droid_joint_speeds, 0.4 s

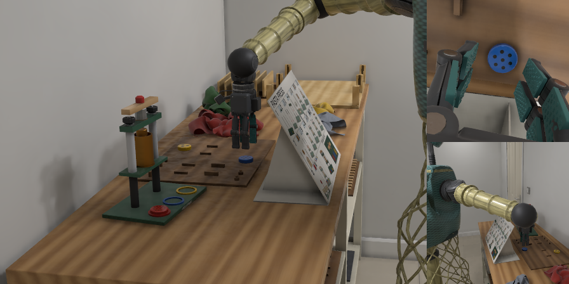R joints 118 101 39 128 -109 -75 80, 424 -521 76, 0 1 -100, -74 -67 -1, 55. Torso joints 816. Base. Camera 1360 1243 643, -41 -87 -27, -90 44 -4

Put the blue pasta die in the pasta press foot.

[-0.03, 0.02, -0.03, -0.02, -0.04, 0.05, -0.01, 0.50, 0.000, 0.000, 0.000, 0.000]
